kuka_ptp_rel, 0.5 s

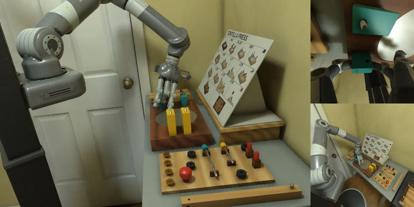R joints -26 58 -51 105 20 82 49, 468 -94 76, -40 10 -91, -48 -87 12, 44, tips 0 -36 158, 30 102 174, 0 31 159, -30 94 176. Torso joints 861. Base. Camera -101 -926 461, 51 78 -36, 81 -58 -11

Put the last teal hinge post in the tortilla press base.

PTP_REL {A1 1.11, A2 0.35, A3 -0.12, A4 -0.65, A5 0.74, A6 1.12, A7 1.34}
GRIP(29.0)
